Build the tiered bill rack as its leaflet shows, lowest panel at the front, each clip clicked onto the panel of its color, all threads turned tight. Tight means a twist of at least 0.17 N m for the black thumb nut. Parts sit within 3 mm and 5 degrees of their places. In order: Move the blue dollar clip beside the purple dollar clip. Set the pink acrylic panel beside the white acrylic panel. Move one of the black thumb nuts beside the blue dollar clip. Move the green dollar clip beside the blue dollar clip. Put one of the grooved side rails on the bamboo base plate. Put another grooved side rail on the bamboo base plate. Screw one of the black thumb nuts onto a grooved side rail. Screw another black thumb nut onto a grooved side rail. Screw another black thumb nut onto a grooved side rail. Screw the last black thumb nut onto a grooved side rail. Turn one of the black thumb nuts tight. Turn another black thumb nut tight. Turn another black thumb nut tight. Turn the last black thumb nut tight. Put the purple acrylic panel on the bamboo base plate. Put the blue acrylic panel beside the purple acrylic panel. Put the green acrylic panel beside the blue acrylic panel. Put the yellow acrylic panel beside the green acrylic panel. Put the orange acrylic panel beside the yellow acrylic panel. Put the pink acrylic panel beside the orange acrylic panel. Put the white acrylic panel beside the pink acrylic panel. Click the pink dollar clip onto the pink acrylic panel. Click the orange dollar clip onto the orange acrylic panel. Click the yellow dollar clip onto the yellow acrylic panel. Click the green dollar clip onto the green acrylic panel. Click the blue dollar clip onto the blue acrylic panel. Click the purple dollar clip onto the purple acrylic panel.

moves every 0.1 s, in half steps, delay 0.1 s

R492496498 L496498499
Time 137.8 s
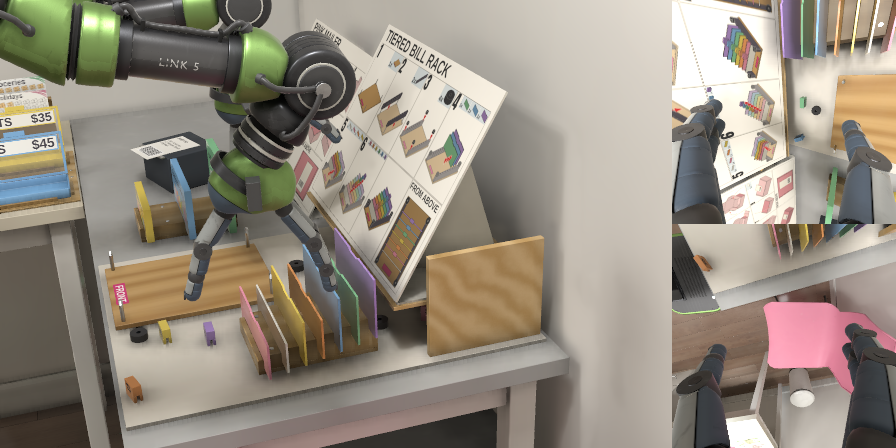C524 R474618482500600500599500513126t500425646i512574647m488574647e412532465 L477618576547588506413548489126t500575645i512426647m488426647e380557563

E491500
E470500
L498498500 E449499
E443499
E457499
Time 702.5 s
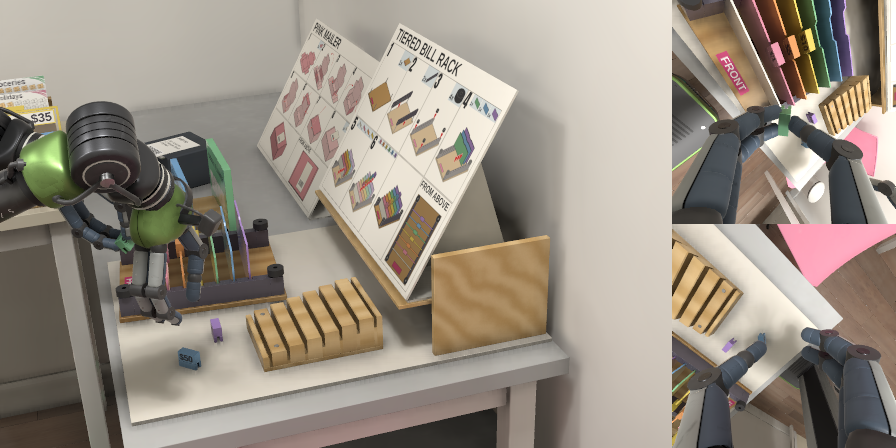C524 R447637504511599496455501411038t500472645i512527646m488527646e352607494 L416638562553585505582451469005t500512644i512489646m488489646e302603614

R507504463487508478500
R504502482493504489500
R501500494
hold
hold
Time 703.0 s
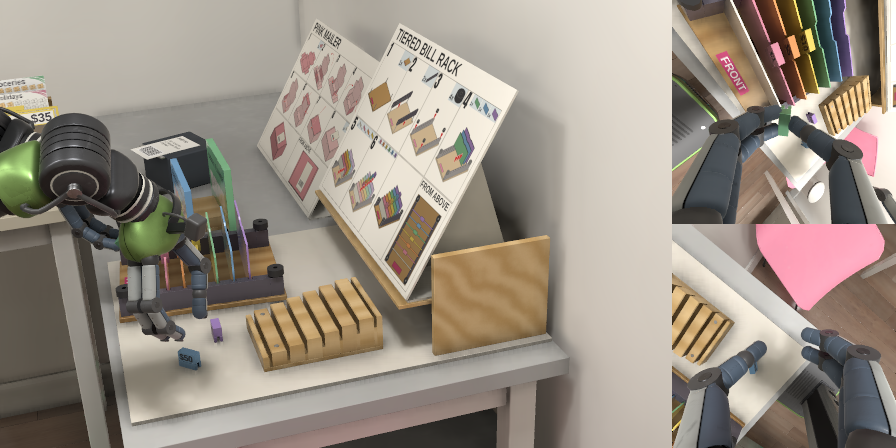C524 R449637497522597487451500413038t500472645i512527646m488527646e344606495 L416638562553585505582451469005t500512644i512489646m488489646e302603614

L509500507497496506500
L524498519494488513500
L552498537490476529500
L576498554487466543500
L600498569483456556500
L611500580482450564500
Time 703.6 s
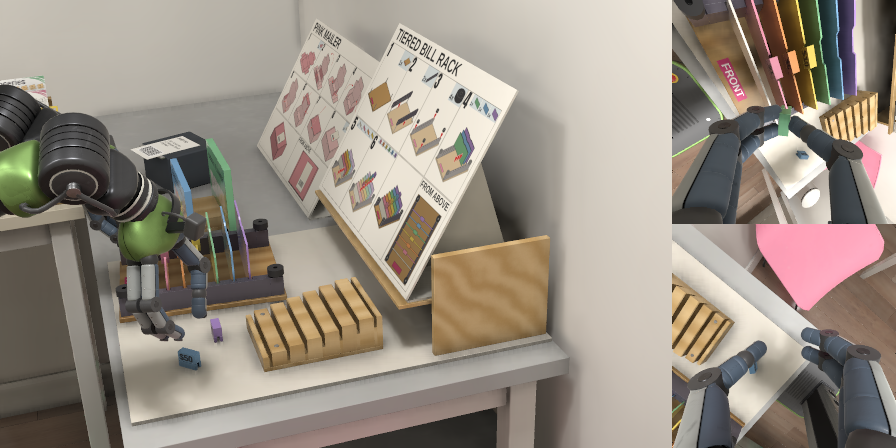C524 R448637497523597487451500413038t500472645i512527646m488527646e344606495 L426639569535594506593466486005t500512644i512489646m488489646e316606602

L603500577483454560500
L585502565486460551500
L555506545490472535500t500473485
L531508528494484519500
L510508513497492510500
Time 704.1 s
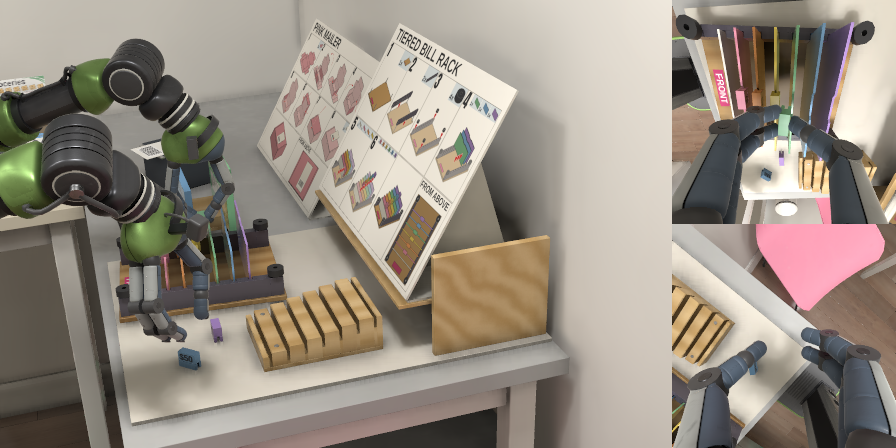C524 R449637497522597487451500413038t500472645i512527646m488527646e344606495 L444640582497600500599503515005t500512644i512489646m488489646e345604595

L501506504
L500504500
hold
hold
hold
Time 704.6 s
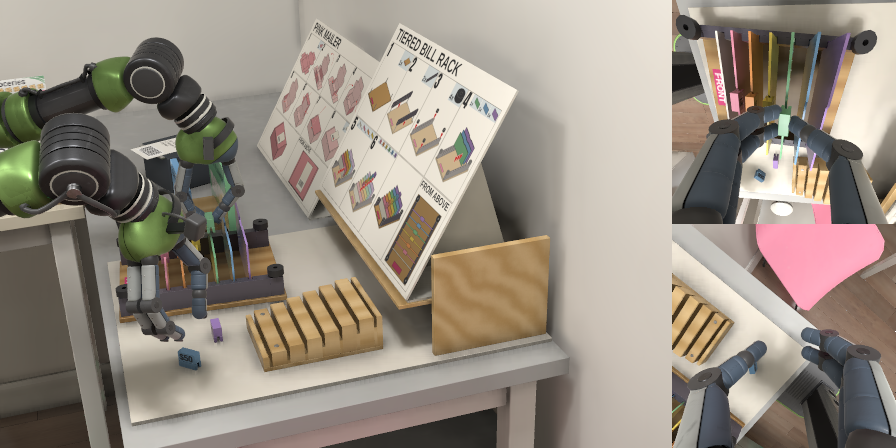C524 R448637497522597487451500413038t500472645i512527646m488527646e344606495 L445642583493600498598508519005t500512644i512489646m488489646e349603595

hold
hold
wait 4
L496500503498500500500
L495500505494500501500
L495502505492500501500
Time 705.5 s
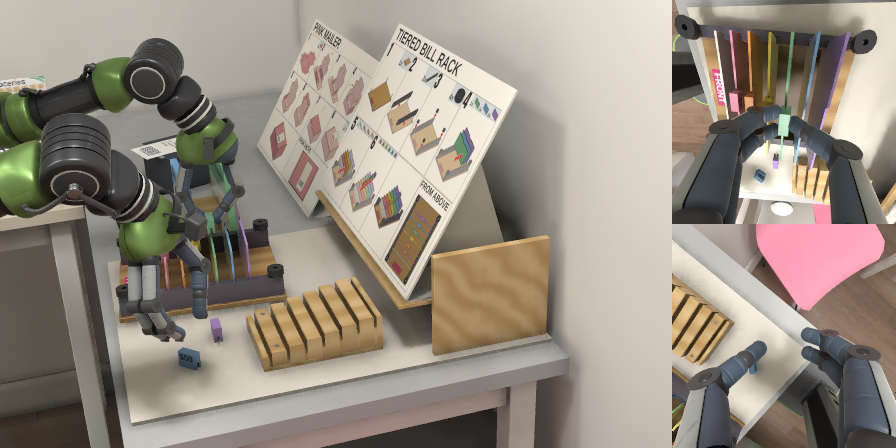C524 R449637497522597487451500413038t500472645i512527646m488527646e344606495 L445642584493600497598508519005t500512644i512489646m488489646e348603595

L497506506494500501500
L498510504496500501500
L498512502
L498510500
L498508500
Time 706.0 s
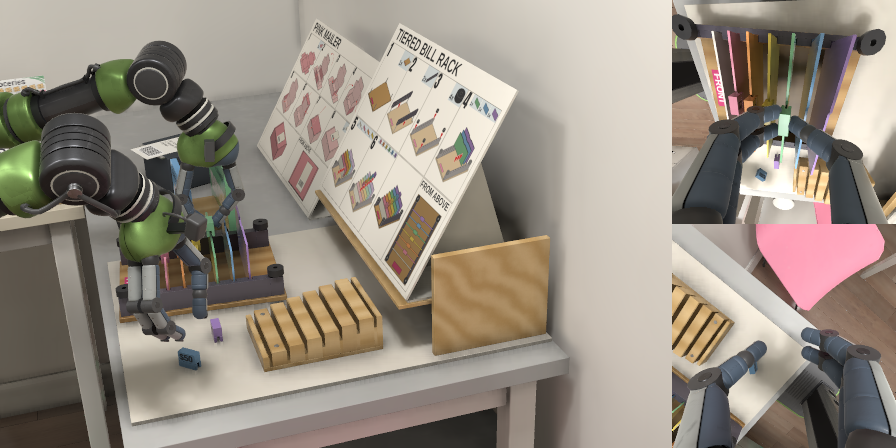C524 R449637497522597487451500413038t500472645i512527646m488527646e344606495 L445644584491599494598510518005t500512644i512489646m488489646e348603596

hold
hold
Lt500474486i500525487
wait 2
Lt500486494i500513494m500513494
Lt500499500i500501500m500500501
Lt500501500i500499500m500498500
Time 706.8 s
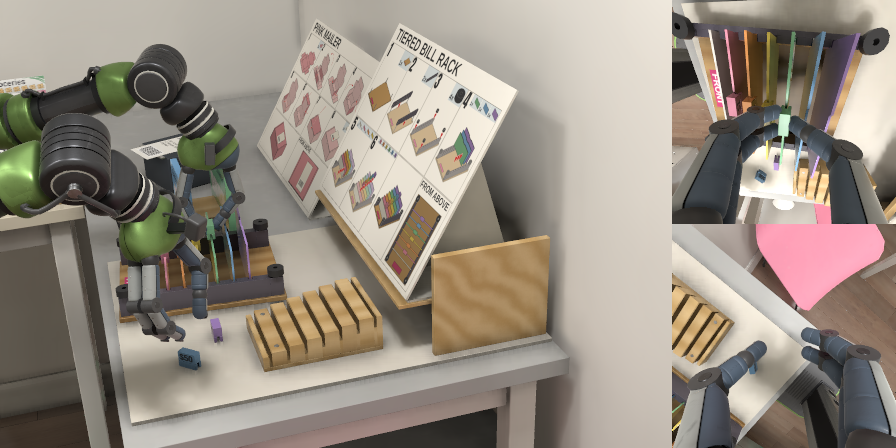C524 R449637497522597487451500413038t500472645i512527646m488527646e344606495 L445645584491599494598510518006t500512644i512489646m488489646e348603596

Lt500502500i500497500m500497500
Lt500503499i500496499m500497499
Lt500505500i500494500m500494500
Lt500505500i500495500m500495500
Lt500503501
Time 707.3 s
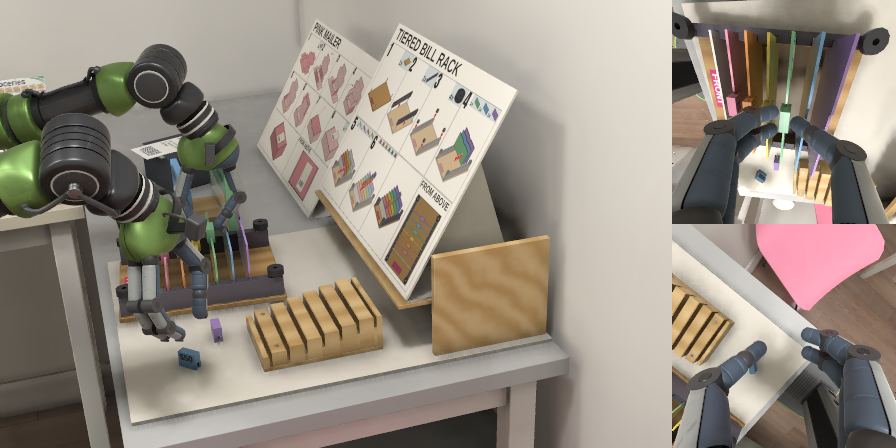C524 R449637497522597487451500413038t500472645i512527646m488527646e344606495 L445645584491599494598510518016t500517645i512484646m488484647e348603596

hold
L498496500
L496490500500500498500
L496482500500500496500
L490482499504500486500
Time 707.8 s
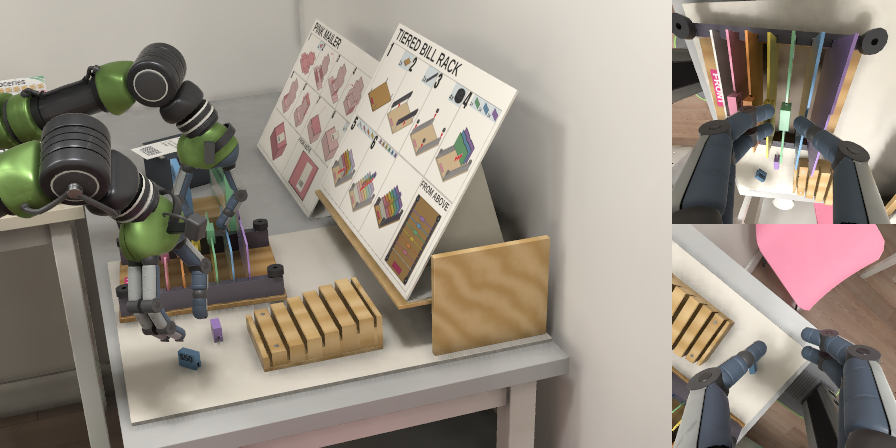C524 R449637497522597487451500413038t500472645i512527646m488527646e344606495 L445644584492599494598509518021t500519646i512481647m488481647e348603596

L484486498507500475500
L476496495513498463500
L472504495514498455500
L472510495514498455500
L476514495513500461500
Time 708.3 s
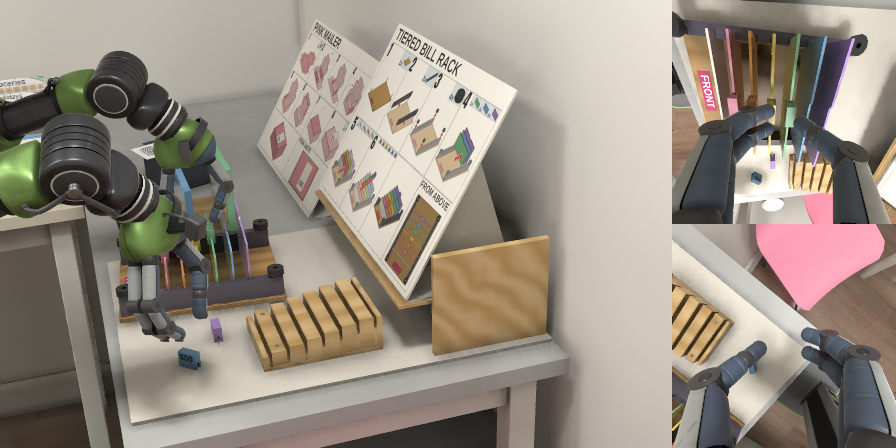C524 R448637497522597488451500413038t500472645i512527646m488527646e344606495 L441643583518598502596482519021t500519646i512481647m488481647e331606597

L482516496510500471500
L488518499
L494520499
L494524499
L494528499
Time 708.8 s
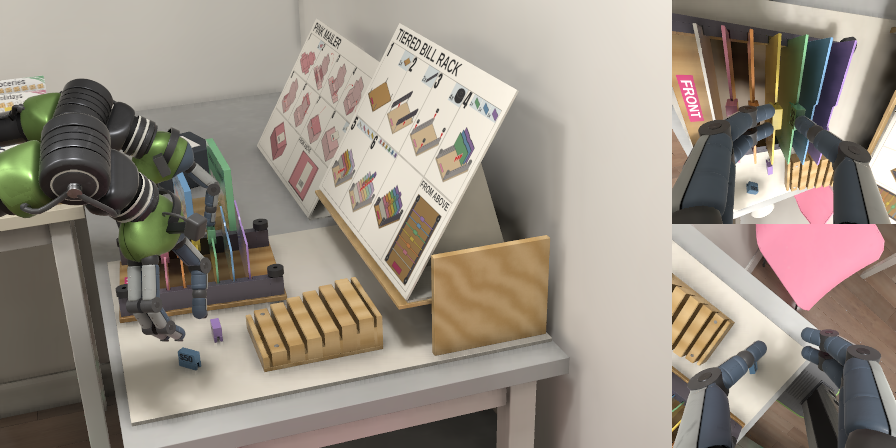C524 R448637497522597487451500413038t500472645i512527646m488527646e344606495 L440645583532595506593467518023t500521646i512481647m488481647e323606599

L494530501
L494530501
Lt500496500
Lt500494500
hold
